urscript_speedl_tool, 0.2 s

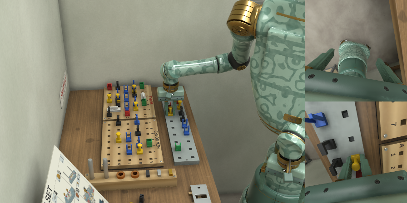R 78 941 1455, 1 100 0, -100 1 -9, 21. L 401 875 891, 0 100 0, -85 0 52, 110. Base. Camera 1774, 0 52 85, 100 0 0

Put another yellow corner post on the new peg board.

speedl(in_tool([0.000, 0.002, -0.031, 0.00, 0.00, 0.00]), a=5) # right
rq_move(255) # right
speedl(in_tool([0.000, 0.000, 0.000, 0.00, 0.00, 0.00]), a=5) # left
rq_move(0) # left
set_base([0.000, 0.000, 0.00])
